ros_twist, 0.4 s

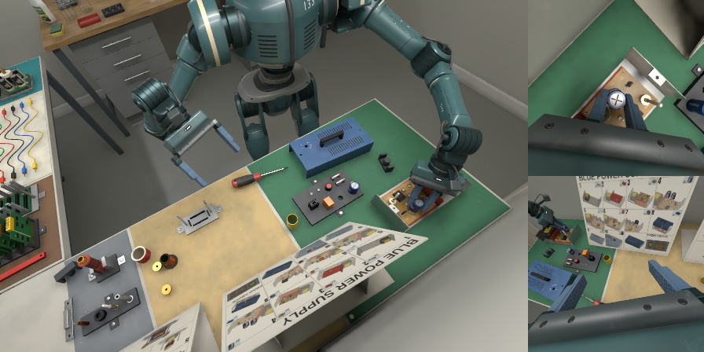R 432 -294 258, 63 43 -64, 57 -82 1, 110. L 627 202 55, 27 -29 -92, -73 -68 0, 28. Base. Camera 800 -251 747, -52 8 -85, 31 95 -9

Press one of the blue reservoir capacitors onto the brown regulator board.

right_twist: {linear: {x: 0.000, y: 0.000, z: 0.000}, angular: {x: 0.00, y: 0.00, z: 0.00}}
right_gripper: {position: 0.110}
left_twist: {linear: {x: 0.000, y: 0.000, z: -0.023}, angular: {x: 0.00, y: 0.00, z: 0.00}}
left_gripper: {position: 0.001}
cmd_vel: {linear: {x: 0.000, y: 0.000}, angular: {z: 0.000}}
